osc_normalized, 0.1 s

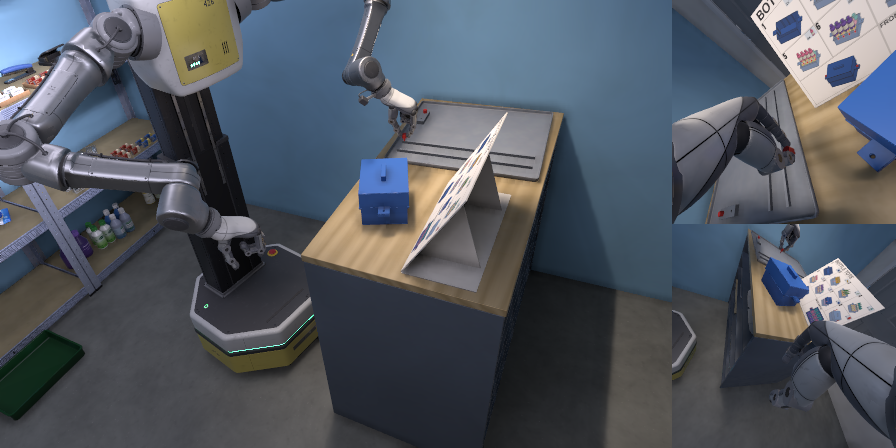R 550 -326 957, 0 0 -100, 34 94 0, 31, tips 13 18 134, 16 83 135, 7 47 80, -11 44 71. L 548 348 961, -6 12 -99, -90 -44 0, 1, tips 17 -39 134, 18 -63 135, 7 -48 68, -11 -46 60. Base. Camera 1301 -788 1700, -55 56 -62, 77 63 -11

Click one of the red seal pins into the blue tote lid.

[0.000, 0.000, 0.000, 0.000, 0.000, 0.000, 0.40, 0.000, 0.000, 0.000, 0.000, 0.000, 0.000, 0.000, 0.000, 0.000, 0.000, 0.000, 0.000, 0.052, -0.131, 0.028, 0.002, 0.001, -0.007, 1.00, 0.000, 0.000, 0.000, 0.000, 0.000, 0.000, 0.000, 0.000, 0.000, 0.000, 0.000, 0.000, 0.000, 0.000, 0.000]
